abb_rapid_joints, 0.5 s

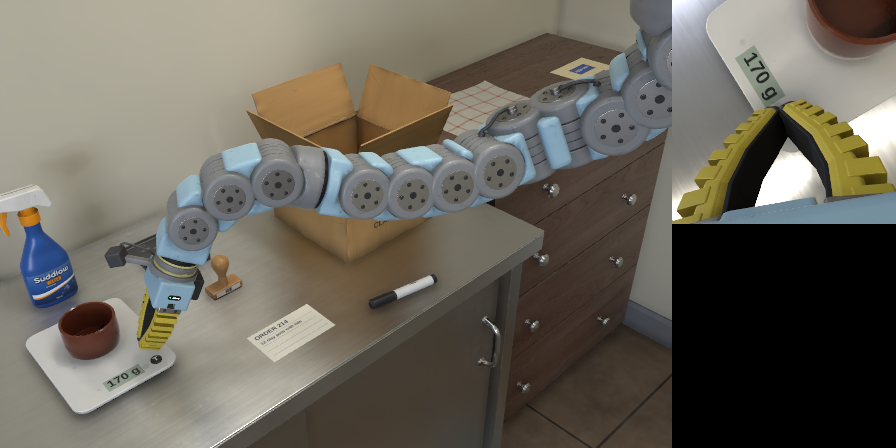R joints -1 23 -16 10 -7 -28 170, 836 329 957, 36 26 -89, 59 -81 0, 0. Torso joints 267. Base. Camera 326 1042 1695, 23 -80 -55, -97 -24 -5
MoveAbsJ [-0.6,22.7,-15.6,9.6,-7.4,-27.6,170.0], vmax, fine, tool0;
g_MoveTo 0.0;
Set_torso [266.7];
Set_base [0.0,0.0,0.0];

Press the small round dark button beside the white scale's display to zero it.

MoveAbsJ [-0.8,21.8,-17.0,15.6,-10.4,-34.9,167.4], vmax, fine, tool0;
g_MoveTo 54.9;
